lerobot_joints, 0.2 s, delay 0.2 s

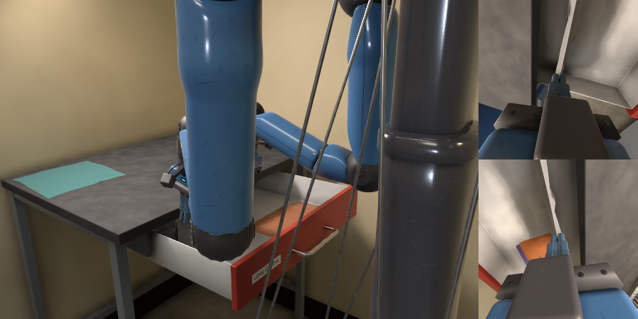R joints -3 -10 123 -1 -101 -87, 409 -198 800, 21 0 -98, 98 0 21, 2. L joints -38 2 111 -8 -103 -54, 409 -7 800, 21 0 -98, -98 0 -21, 2. Torso joints 626. Base. Camera -261 596 1210, 61 -74 -29, -77 -63 -3
{"right_j1.pos": -3.4, "right_j2.pos": -9.7, "right_j3.pos": 123.1, "right_j4.pos": -0.5, "right_j5.pos": -101.1, "right_j6.pos": -87.0, "right_grip.pos": 2, "left_j1.pos": -38.3, "left_j2.pos": 2.3, "left_j3.pos": 110.5, "left_j4.pos": -7.7, "left_j5.pos": -103.1, "left_j6.pos": -54.2, "left_grip.pos": 2, "t1.pos": 626.0, "forward.pos": 0.0, "left.pos": 0.0, "turn_left.pos": 0.0}

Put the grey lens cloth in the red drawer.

{"right_j1.pos": -3.6, "right_j2.pos": -12.7, "right_j3.pos": 121.4, "right_j4.pos": -0.6, "right_j5.pos": -99.0, "right_j6.pos": -86.8, "right_grip.pos": 0, "left_j1.pos": -39.4, "left_j2.pos": 0.0, "left_j3.pos": 109.1, "left_j4.pos": -5.9, "left_j5.pos": -101.5, "left_j6.pos": -52.2, "left_grip.pos": 1, "t1.pos": 626.0, "forward.pos": 0.0, "left.pos": 0.1, "turn_left.pos": 0.0}
